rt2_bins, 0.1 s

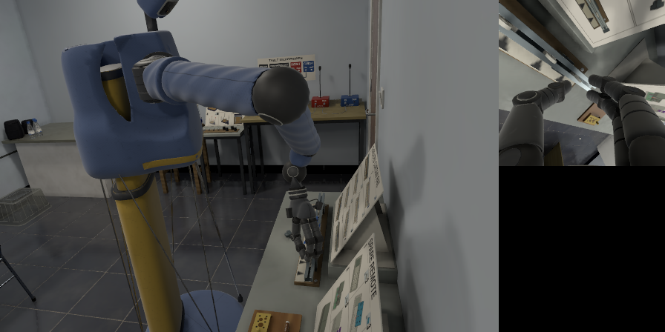R 481 -495 97, 3 -41 -91, 35 -85 39, 27, tips 0 -30 178, 15 21 178, -15 20 178. Base. Camera 273 -1456 798, 5 93 -37, 99 -9 -10

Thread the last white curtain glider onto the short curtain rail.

0 128 128 131 128 128 128 216 128 131 127 128 128 128 128 128 128 128 128 128
